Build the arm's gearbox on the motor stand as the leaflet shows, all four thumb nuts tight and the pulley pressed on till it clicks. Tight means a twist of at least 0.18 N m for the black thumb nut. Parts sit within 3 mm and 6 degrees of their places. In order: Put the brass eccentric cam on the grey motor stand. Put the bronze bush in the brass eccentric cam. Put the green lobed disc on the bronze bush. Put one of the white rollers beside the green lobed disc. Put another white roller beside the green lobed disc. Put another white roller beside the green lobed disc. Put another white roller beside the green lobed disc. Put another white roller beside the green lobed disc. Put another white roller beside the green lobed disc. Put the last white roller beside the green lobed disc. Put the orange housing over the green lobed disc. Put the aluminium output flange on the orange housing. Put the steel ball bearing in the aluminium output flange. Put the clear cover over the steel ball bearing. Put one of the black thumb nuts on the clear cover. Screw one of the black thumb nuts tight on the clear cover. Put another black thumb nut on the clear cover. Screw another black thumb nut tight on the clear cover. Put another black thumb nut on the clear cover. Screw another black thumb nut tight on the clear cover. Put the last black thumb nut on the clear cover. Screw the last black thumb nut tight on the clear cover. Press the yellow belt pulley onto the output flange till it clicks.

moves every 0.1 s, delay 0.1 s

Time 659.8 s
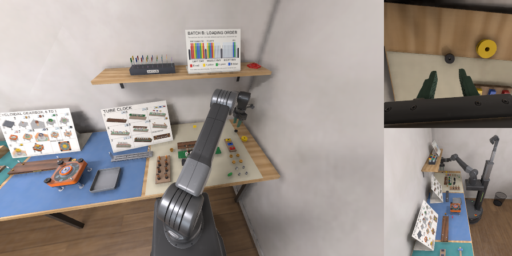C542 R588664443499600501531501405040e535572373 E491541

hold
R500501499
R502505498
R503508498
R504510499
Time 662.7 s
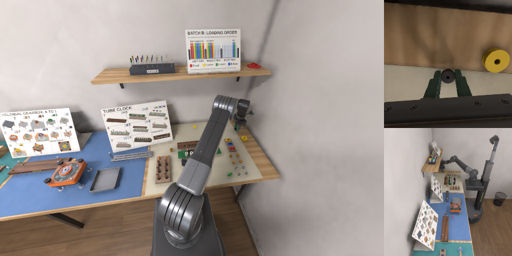C541 R588674442500600501530501405025e535578375 E491541

R488464490500498500500
R479463482500495500500
R470471476500492500500
R463482472500490500500
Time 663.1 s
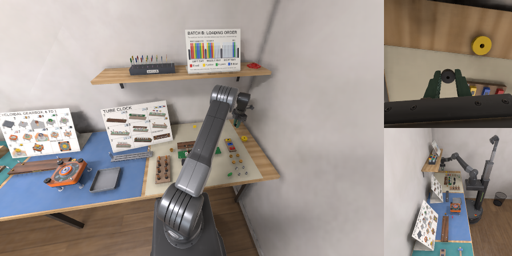C541 R580660435500600501537501407025e529560368 E491541

R459488471500489500500
R458488470499489500500
R458488471499489500500
R459488471500488500500
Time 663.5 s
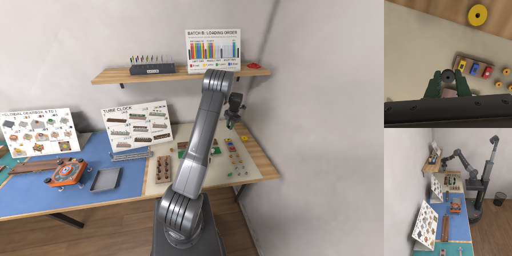C542 R567656425500600501551501414025e524548361 E491541

R459488470500488500500
R460487469499489500500
R461486469499489501500
R461487470500489501500
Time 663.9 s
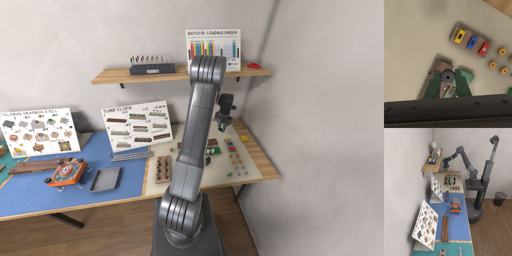C542 R547650410500600501567500426025e511532348 E491541

R459488471500489500500
R458489471500489500500
R457491473500488500500
R456494475499488501500
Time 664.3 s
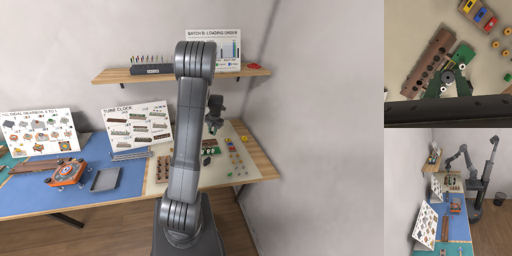C542 R529646398500600501579501439025e501523336 E491541

R454496478499488501500
R452497481500488500500
R451498482500487500500
R452498482500487501500
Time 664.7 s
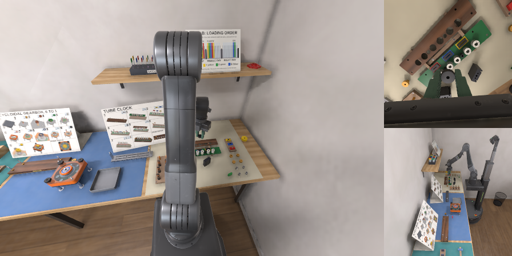C542 R505645388500600501589500455025e489519326 E491541

R453498482500488501500
R452499482500488501500
R453500482500487501500
R454499482500487501500
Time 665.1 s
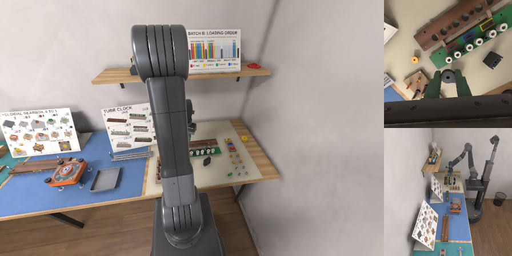C542 R485645381500600501596500473025e482516319 E491541

R454499482500488500500
R454499483500488500500
R454498483499487501500
R454498482499487501500
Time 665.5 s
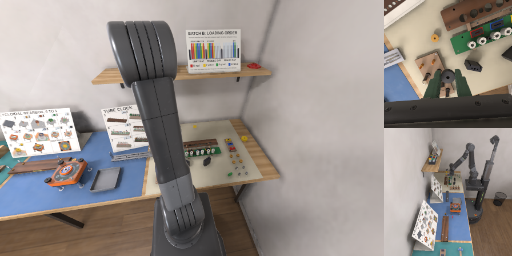C542 R465644373500600500600500493025e476515313 E491541

R453499482500487501500
R452499483500488501500
R451499484500488501500
R451500483500487501500
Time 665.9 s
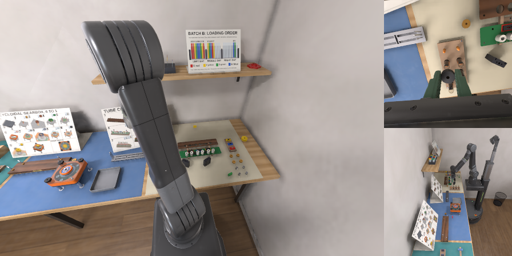C542 R446644366500600500600500509025e471515310 E491541

R451500482499487501500
R451499482499488501500
R452498482500488500500
R452497483500487501500
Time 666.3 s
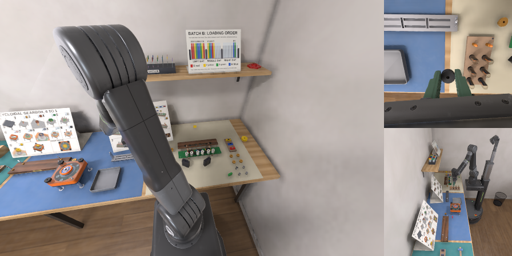C542 R422644357500600500595500531025e461517307 E491541

R451498484500488501500
R451499483499488501500
R451500482499488501500
R453500482500489500500
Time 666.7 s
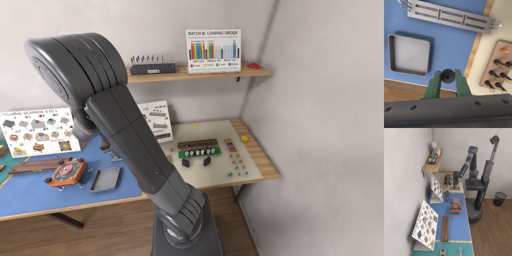C542 R401644349500600500588500548025e451520305 E491541

R454500481500489500500
R455501481500489501500
R455501482500489501500
R455500482499488501500
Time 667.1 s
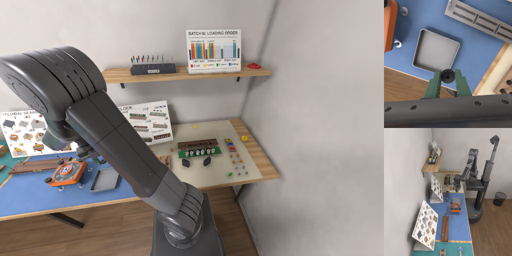C542 R380644341500600500578500562025e440525302 E491541

R453499483499488501500
R453499483500489500500
R454500482500489500500
R456502482500489501500
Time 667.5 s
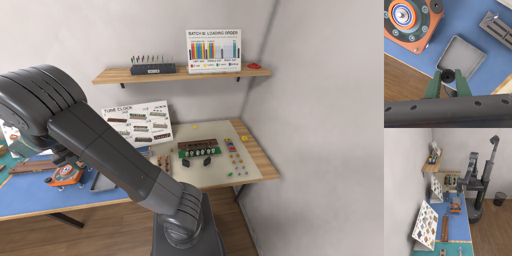C542 R359644333500600500566500575025e428532300 E491541

R463507487500493501500
R472513491500496501500
R481515495
R488513498
